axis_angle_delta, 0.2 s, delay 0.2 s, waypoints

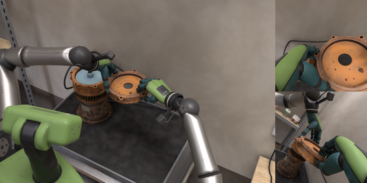R 518 81 321, 2 70 -71, 2 71 70, 16, tips 15 35 123, 20 64 125, 4 66 126, -12 67 121, -27 61 109. L 485 223 320, 15 -28 -95, -83 -55 3, 93, tips 14 8 124, 22 -105 124, 2 -95 126, -12 -100 122, -28 -99 105. Camera -129 -533 1124, 53 53 -66, 71 -71 1

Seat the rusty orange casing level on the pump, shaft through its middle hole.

right position: -0.5 6.7 5.2; rotation: 0.94 0.01 -0.33 1.0; gripper: 0.1; thumb: 0.3 3.5 -1.8; index: 0.0 -2.4 -1.0; middle: 0.1 -1.3 -0.6; ring: 0.0 -0.4 -0.1; little: -0.1 0.0 0.0
left position: -0.2 7.0 5.0; rotation: -0.10 -0.50 -0.86 1.1; gripper: 7.7; thumb: 0.0 -2.9 0.3; index: -0.8 2.5 0.4; middle: 0.9 0.5 0.0; ring: 0.0 0.0 0.0; little: 0.0 -0.1 0.0
